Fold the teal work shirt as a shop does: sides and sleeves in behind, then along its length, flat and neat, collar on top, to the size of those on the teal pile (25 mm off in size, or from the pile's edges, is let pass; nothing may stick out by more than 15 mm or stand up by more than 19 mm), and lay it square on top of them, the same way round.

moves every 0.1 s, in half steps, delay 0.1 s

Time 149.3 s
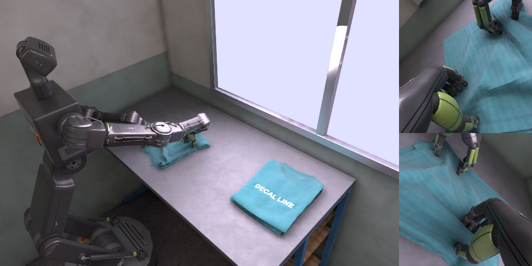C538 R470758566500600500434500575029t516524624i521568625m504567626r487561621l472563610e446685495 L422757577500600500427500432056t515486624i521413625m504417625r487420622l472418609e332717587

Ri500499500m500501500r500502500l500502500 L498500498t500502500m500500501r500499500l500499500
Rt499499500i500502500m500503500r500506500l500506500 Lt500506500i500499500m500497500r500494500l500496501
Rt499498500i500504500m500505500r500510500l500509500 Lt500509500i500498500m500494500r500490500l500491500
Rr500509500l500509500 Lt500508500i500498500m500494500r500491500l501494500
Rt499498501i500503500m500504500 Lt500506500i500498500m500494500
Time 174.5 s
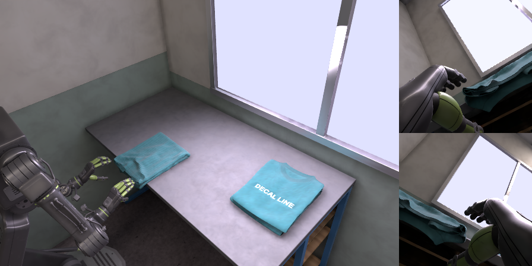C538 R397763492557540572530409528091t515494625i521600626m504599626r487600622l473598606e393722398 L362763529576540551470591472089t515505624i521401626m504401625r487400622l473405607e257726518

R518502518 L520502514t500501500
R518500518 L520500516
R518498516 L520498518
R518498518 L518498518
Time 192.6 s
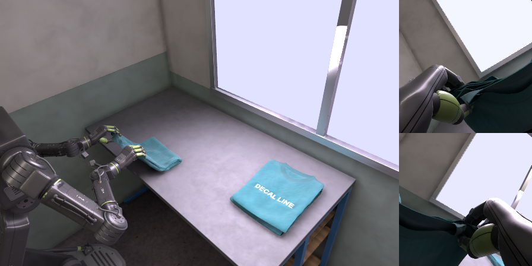C538 R416722509548561563545421542006t516539622i521559625m504560625r488556622l472557609e413705398 L381722546567560544455579459005t516460622i520440625m504440625r488443622l472443609e263722531

R509462507491500509500e524476514 L509462507491500511500
R509466507491500511500 L507464509491500511500
R509468509491500511500 L507466509489500511500e530482535
R509466509491500509500 L509468509489500509500r500501500e532480533
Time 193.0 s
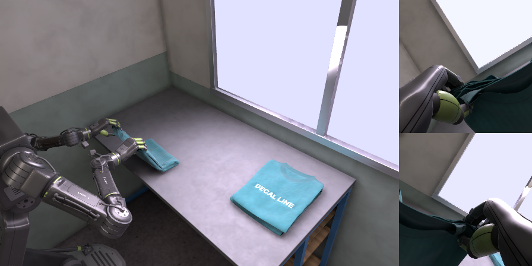C538 R418715511543569559551428547006t516539622i521559625m504560625r488556622l472557609e417701401 L383715548562569539449572453005t516460622i520440625m504440625r488444622l472443609e269720537

R509466509491500509500 L509468509491500509500
R507468509491500511500 L509468509491500511500
R507470507491500511500 L509468507491500511500t501493498
R509470507489500511500 L507468507491500511500
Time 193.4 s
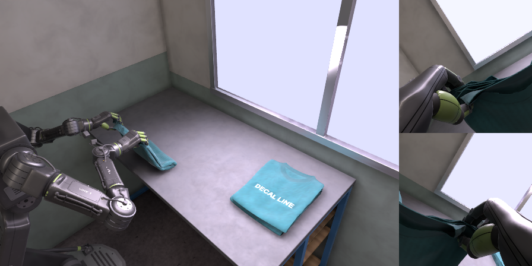C538 R420708513537576553556436552006t516539622i521559625m504560624r488556622l472557609e421696405 L386709550556576533444564448005t516460622i520440625m504440625r488444622l472443609e277716544

R509468507489500511500 L507468507491500511500
R507468507491500509500 L507468507489500509500i500506499m500503499
R507470507491500509500 L507470507489500509500
R509472507491500511500 L507470509491500511500r500501500l500501501
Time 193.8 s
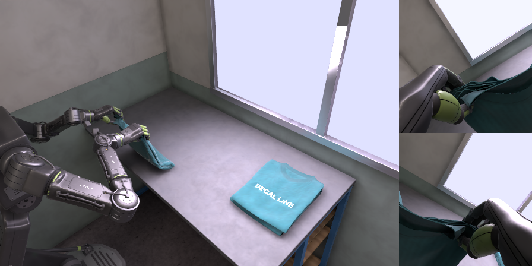C538 R422702515531583547561445557006t516539622i521559625m504560624r488556622l472557609e424691409 L387703552549583527439555443005t516461623i520441625m504440625r488444622l472443609e284712548

R509470507491500511500 L507470507491500511500t501492497i500506498m500503499r500502500
R507472507491500509500 L507470507491500511500i500506498
R507472507491500509500e512470523 L507472507491500511500m500503499
R507472507489500511500 L507472507491500509500
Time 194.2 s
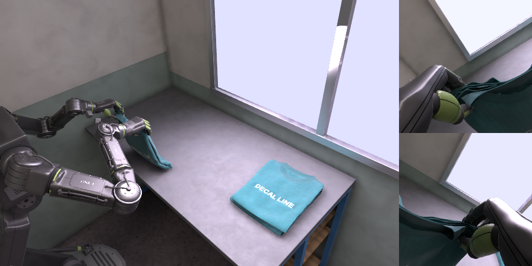C538 R424697516524588541565454560006t516539622i521559625m504560624r488556622l472557609e427687414 L389697554542588520434545439005t516461623i521441625m504441625r488445622l472443610e292707552

R507472507489500511500 L507470507491500509500m500503499
R507472507491500509500 L507472505491500511500
R505472506491500509500 L505472506491500511500
R504472504491500511500 L503470506491498509500
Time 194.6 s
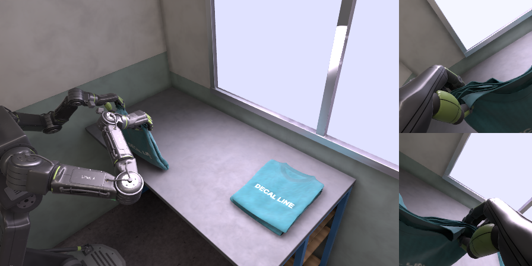C538 R426692518516593534569465564006t516539622i521559625m504560624r488556622l472557609e429681418 L391692555535593514431535437005t516461623i521442625m504441625r488445622l472444610e300702554

R502470504491500511500 L502470502489500509500
R500470502491500509500 L500470502489500511500
R500468500491500509500 L498468500491500511500
R498468500491500511500 L498466498491500509500
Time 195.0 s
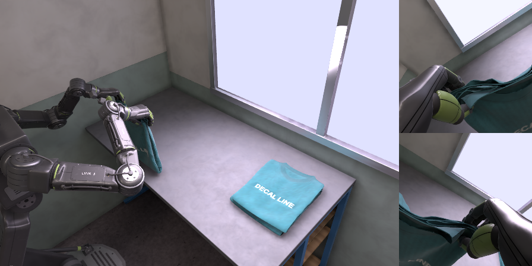C538 R426687519510596528571474566006t516539622i521559625m504560624r488556622l472557609e430676423 L392687556528596507429526434005t516462623i521442625m504441625r488445622l472444610e307696556

R498466500489500511500 L500466500491500509500
R500466500489500509500 L500464500491500511500
R500466500491500509500 L498464500491500511500e525460510
R500470500493500509500 L498470500493500509500t500491497e517462510
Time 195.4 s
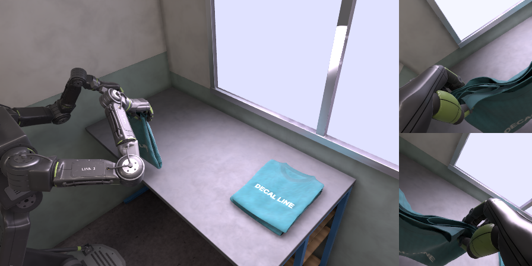C538 R426679519501598519573486567006t516538622i521559625m504560624r488556622l472557609e431670428 L392679556520598499427514433005t516462623i521442625m504441625r488445622l472444610e314689557

R498474500493500507500 L498474500493500507500e513466509
R498480498494500505500 L498478500494500505500e507470509
R498486498496500504500 L498484500496500504500e501476510
R498490500
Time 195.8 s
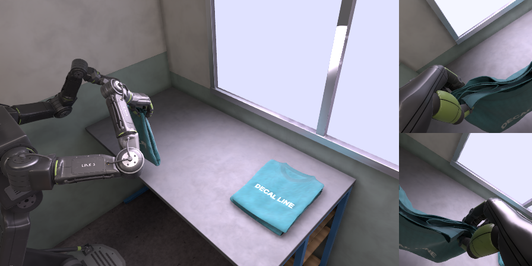C538 R426674519495599514573494568006t516538622i521558625m504560624r488556622l472557609e431666432 L392674556514599494427506432005t516462623i521442625m504442625r488445622l472444610e316681559

hold
hold
R498498498
hold
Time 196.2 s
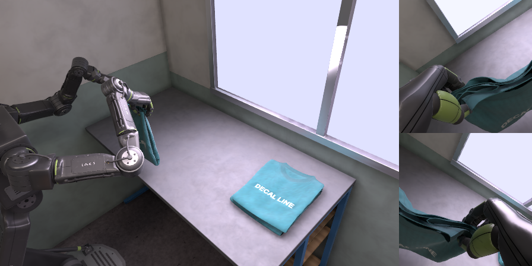C538 R426673519494599513573495568006t516538622i521558625m504560624r488556622l472557609e431666432 L392673556513599493427505432005t516462623i521442625m504442625r488445622l472444610e316680560

hold
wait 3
R497496494 L495496492
R497494488 L495494486500498500500e498490504
R496490482500498500500 L494490481e497482508
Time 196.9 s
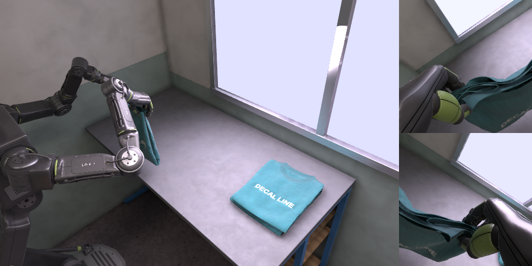C538 R426673518494599513573495568006t516538622i521558625m504560624r488556622l472557609e431666432 L392673556513599493427505432005t516462623i521442625m504442625r488445622l472444610e316680560

R496488476498496502500 L494488477500498500500e501482506
R495488470 L491488469498496502500e505478506
R495486468498498500500 L490486463498496502500e507470505
R495486466498496502500m500498500 L490486461498496502500e505470506
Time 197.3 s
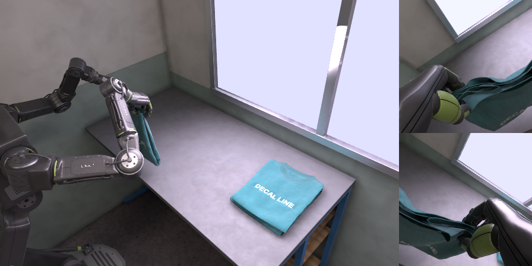C538 R426672515493599513572496569006t516538622i521558625m504560624r488556622l472557609e432665429 L391672552513599493428504431005t516462623i521442625m504442625r488445622l472444610e316676561

R497484466498496502500 L490486461498496502500e505468506
R495488466498496502500 L490486461498496502500e505468506
R495486466498496502500r500499499 L490486463498496502500e505468506
R495486466498496500500 L490486461498496502500e510470501
